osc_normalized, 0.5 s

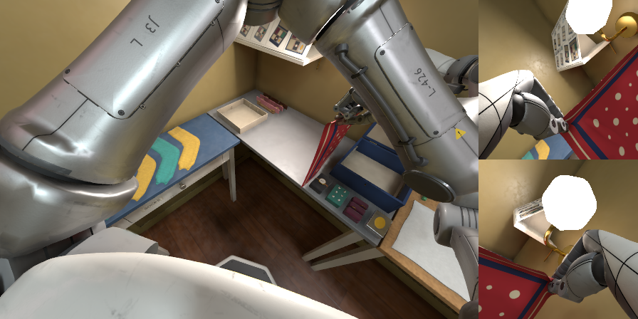R 784 -299 350, 47 35 -81, 65 49 58, 0, tips 17 43 135, 18 55 136, 7 49 68, -11 47 60. L 524 -135 349, 40 30 -87, -70 -51 -50, 0, tips 17 -44 135, 18 -54 135, 7 -49 68, -11 -46 60. Base. Camera 129 18 603, 60 18 -78, 28 -96 0

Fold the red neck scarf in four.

[0.003, 0.011, -0.001, 0.000, 0.000, 0.000, 1.00, 0.000, 0.000, 0.000, 0.000, 0.000, 0.000, 0.000, 0.000, 0.000, 0.000, 0.000, 0.000, 0.000, 0.000, 0.000, 0.000, 0.000, 0.000, 1.00, 0.000, 0.000, 0.000, 0.000, 0.000, 0.000, 0.000, 0.000, 0.000, 0.000, 0.000, 0.000, 0.000, 0.000, 0.000]
